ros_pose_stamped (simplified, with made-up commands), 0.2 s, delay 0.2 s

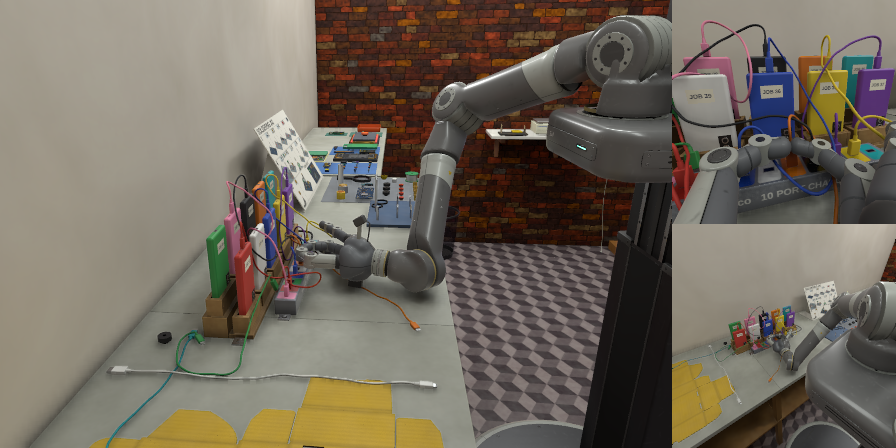R 660 -152 871, 95 -31 5, -31 -95 -10, 0, tips 0 -4 159, 30 125 156, 0 17 163, -30 125 156. Base. Camera 583 951 1338, 0 -94 -34, -100 1 -1
pose: {position: {x: 0.6601, y: -0.1520, z: 0.8709}, orientation: {x: 0.676, y: -0.145, z: 0.719, w: 0.079}}
gripper: {position: 0.0000}
thumb: {thumb_x: 0.0000, thumb_y: -0.0039, thumb_z: 0.1587}
index: {index_x: 0.0303, index_y: 0.1254, index_z: 0.1561}
middle: {middle_x: 0.0000, middle_y: 0.0174, middle_z: 0.1627}
ring: {ring_x: -0.0303, ring_y: 0.1252, ring_z: 0.1565}
base: {forward: 0.0000, left: 0.0000, turn_left: 0.000}

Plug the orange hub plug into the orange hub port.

pose: {position: {x: 0.6598, y: -0.1500, z: 0.8701}, orientation: {x: 0.678, y: -0.149, z: 0.716, w: 0.075}}
gripper: {position: 0.0016}
thumb: {thumb_x: 0.0000, thumb_y: -0.0209, thumb_z: 0.1571}
index: {index_x: 0.0303, index_y: 0.1251, index_z: 0.1564}
middle: {middle_x: 0.0000, middle_y: 0.0142, middle_z: 0.1554}
ring: {ring_x: -0.0303, ring_y: 0.1248, ring_z: 0.1568}
